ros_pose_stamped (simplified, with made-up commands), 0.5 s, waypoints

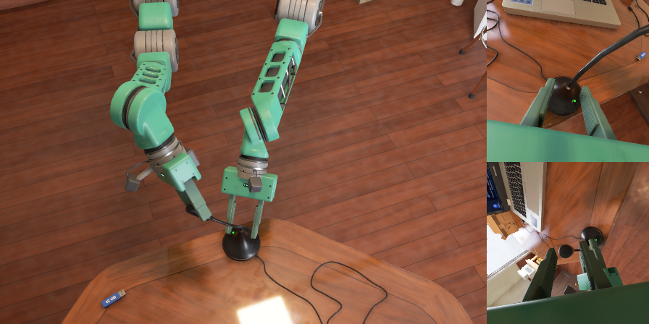R 679 -320 177, 53 25 -81, -77 -26 -58, 40. L 686 -240 52, 63 -39 -68, -53 -85 0, 45. Camera 1163 -400 1039, -54 19 -82, 33 94 0
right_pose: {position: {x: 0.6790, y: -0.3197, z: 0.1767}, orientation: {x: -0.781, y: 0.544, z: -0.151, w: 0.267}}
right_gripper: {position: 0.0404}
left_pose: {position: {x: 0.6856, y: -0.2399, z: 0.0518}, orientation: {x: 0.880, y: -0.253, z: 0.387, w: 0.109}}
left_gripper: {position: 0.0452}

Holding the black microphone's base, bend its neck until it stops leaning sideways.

right_pose: {position: {x: 0.6827, y: -0.3181, z: 0.1726}, orientation: {x: -0.781, y: 0.544, z: -0.152, w: 0.268}}
right_gripper: {position: 0.0140}
left_pose: {position: {x: 0.6868, y: -0.2403, z: 0.0540}, orientation: {x: 0.880, y: -0.252, z: 0.388, w: 0.112}}
left_gripper: {position: 0.0000}
